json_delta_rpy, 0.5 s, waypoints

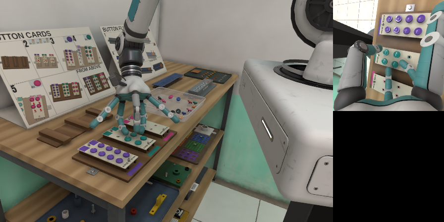R 409 -187 57, -22 53 -82, 31 -75 -58, 58, tips 0 -37 147, 111 -36 131, 22 30 146, -22 30 146, -113 -37 129. Base. Camera 264 410 393, 9 -91 -41, -99 -13 8

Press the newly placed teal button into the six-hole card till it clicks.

{"arm": {"position": {"x": -18.6, "y": -3.4, "z": 8.2}, "rotation": {"roll": -2.4, "pitch": -1.4, "yaw": 0.1}, "grip": 0.36, "thumb": {"thumb_x": 0.0, "thumb_y": -0.1, "thumb_z": 0.0}, "index": {"index_x": 1.6, "index_y": -0.7, "index_z": -1.8}, "middle": {"middle_x": -0.6, "middle_y": -0.5, "middle_z": 0.0}, "ring": {"ring_x": -0.2, "ring_y": 0.4, "ring_z": 0.1}, "little": {"little_x": 0.4, "little_y": -0.1, "little_z": 0.1}}}
